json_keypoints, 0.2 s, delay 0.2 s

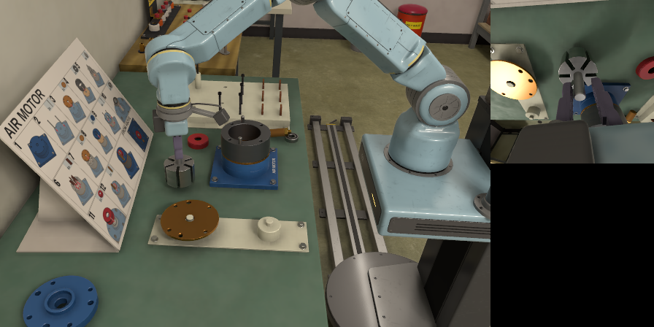R 625 201 73, -1 0 -100, 25 -97 0, 27. Base. Camera 447 932 574, 4 -81 -58, -100 -7 2
{"arm": {"points": [626.0, 200.8, 192.6, 619.3, 223.5, 72.7, 631.2, 178.2, 72.6]}, "base": [0.0, 0.0, 0.000]}

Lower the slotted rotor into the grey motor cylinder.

{"arm": {"points": [626.5, 198.6, 188.6, 620.0, 221.4, 68.7, 631.9, 176.0, 68.6]}, "base": [0.0, -0.2, 0.000]}
